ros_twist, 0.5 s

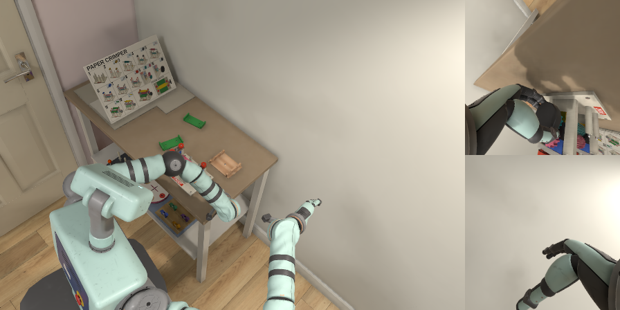R 648 -240 313, 47 7 -88, 87 13 48, 81, tips 13 -10 103, 18 89 104, 3 90 105. L 547 176 56, -19 98 2, -73 -15 67, 42, tips 12 -12 104, 21 -66 105, 5 -66 105. Base. Camera 9 -529 1363, 43 46 -78, 80 -60 9

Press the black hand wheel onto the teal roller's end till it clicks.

right_twist: {linear: {x: 0.000, y: -0.001, z: 0.000}, angular: {x: 0.00, y: 0.00, z: 0.00}}
right_gripper: {position: 0.081}
right_thumb: {thumb_x: 0.000, thumb_y: 0.000, thumb_z: 0.000}
right_index: {index_x: 0.000, index_y: 0.000, index_z: 0.000}
right_middle: {middle_x: 0.000, middle_y: 0.000, middle_z: 0.000}
left_twist: {linear: {x: -0.001, y: 0.019, z: 0.000}, angular: {x: 0.00, y: 0.00, z: 0.00}}
left_gripper: {position: 0.026}
left_thumb: {thumb_x: 0.002, thumb_y: -0.012, thumb_z: -0.004}
left_index: {index_x: 0.001, index_y: 0.006, index_z: -0.002}
left_middle: {middle_x: 0.000, middle_y: 0.004, middle_z: -0.002}
cmd_vel: {linear: {x: 0.000, y: 0.000}, angular: {z: 0.000}}
